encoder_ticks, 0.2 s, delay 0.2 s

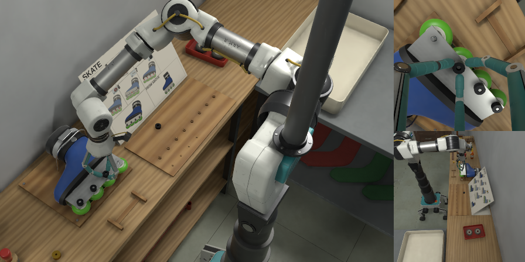R joints 99 4 -126 79 -73 58 138, 497 88 98, 0 0 -100, -33 94 0, 22, tips 0 -16 200, 15 9 199, -16 10 199. Torso joints 445. Base. Camera -178 689 1487, 30 -52 -80, -84 -55 4
3173,2096,612,2948,1220,2702,3616,22,0,-16,200,15,9,199,-16,10,199,445,0,0,2048

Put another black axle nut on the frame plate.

3139,2118,669,2948,1158,2743,2922,24,0,-17,200,16,10,199,-15,10,199,445,0,0,2048
